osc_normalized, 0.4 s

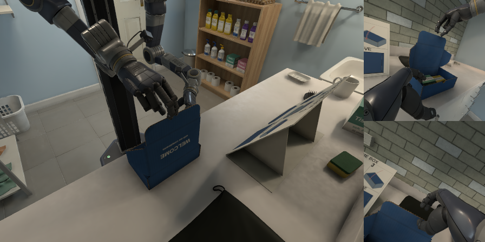R 636 -10 271, 37 26 -89, 90 16 41, 29, tips 15 25 124, 24 69 125, 6 69 125, -10 40 66, -21 39 60. L 462 102 69, 16 -81 -57, -96 0 -28, 77, tips 15 -1 124, 24 -92 125, 8 -93 125, -10 -40 66, -21 -39 59. Base. Camera 971 -163 559, -65 38 -66, 49 87 2

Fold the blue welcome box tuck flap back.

[0.012, 0.000, -0.138, 0.000, 0.000, 0.000, 0.39, 0.000, 0.000, 0.000, 0.000, 0.000, 0.000, 0.000, 0.000, 0.000, 0.000, 0.000, 0.000, 0.000, 0.000, 0.000, -0.002, -0.002, -0.004, 0.000, 0.000, 0.000, -0.59, 0.000, 0.000, 0.000, 0.000, 0.000, 0.000, -0.003, 0.007, -0.002, 0.000, 0.000, 0.000, 0.000, 0.000, 0.000, 0.000, 0.000, 0.000]
